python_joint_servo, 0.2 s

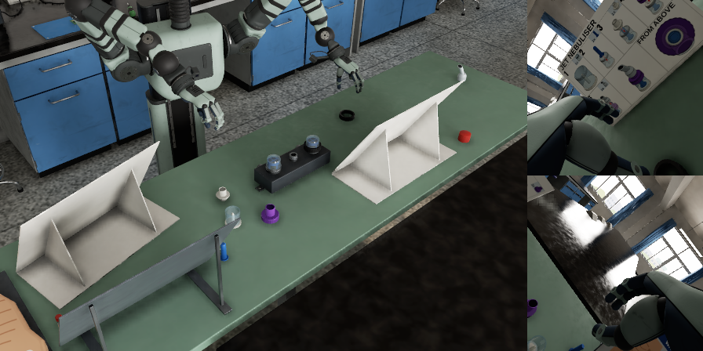R joints 160 24 30 112 18 0 -25, 554 -112 308, 31 12 -94, 88 35 33, 29, tips 12 18 104, 20 60 105, 5 60 105, -8 34 56. L joints 151 22 -77 130 -59 14 -44, 325 514 140, 18 6 -98, -91 -36 -19, 71, tips 13 2 105, 20 -81 105, 5 -81 106, -8 -34 55. Torso joints 669. Base. Camera 1681 -562 1097, -69 37 -62, 47 88 0
right.servo_j([2.797, 0.427, 0.517, 1.952, 0.308, -0.008, -0.444])
right.gripper.move(0.029)
right.move_thumb(0.012, 0.018, 0.104)
right.move_index(0.020, 0.060, 0.105)
right.move_middle(0.005, 0.060, 0.105)
right.move_ring(-0.008, 0.034, 0.056)
left.servo_j([2.639, 0.383, -1.345, 2.265, -1.030, 0.246, -0.766])
left.gripper.move(0.071)
left.move_thumb(0.013, 0.002, 0.105)
left.move_index(0.020, -0.081, 0.105)
left.move_middle(0.005, -0.081, 0.106)
left.move_ring(-0.008, -0.034, 0.055)
torso.move(0.669)
base.move(0.000, 0.000, 0.000)

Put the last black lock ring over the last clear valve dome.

right.move_thumb(0.012, 0.018, 0.105)
left.servo_j([2.559, 0.335, -1.307, 2.266, -0.919, 0.307, -0.556])
left.move_thumb(0.013, 0.003, 0.105)
